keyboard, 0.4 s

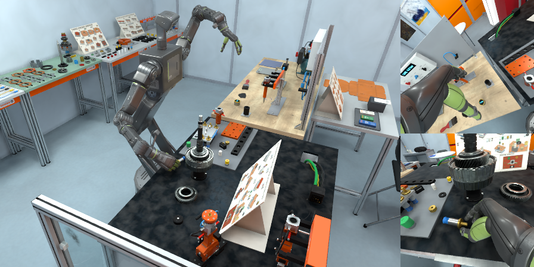R -102 963 1209, 39 74 55, 81 1 -59, 10, tips 15 29 125, 15 64 125, 6 43 74, -10 40 66, -22 39 60. L 213 550 1865, 0 100 0, -92 0 39, 96, tips 15 12 123, 21 -106 124, 4 -106 125, -13 -107 122, -28 -104 102. Base. Camera 1834, 2 54 84, 100 -3 0

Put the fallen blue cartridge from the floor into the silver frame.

R> f3 k1 x1
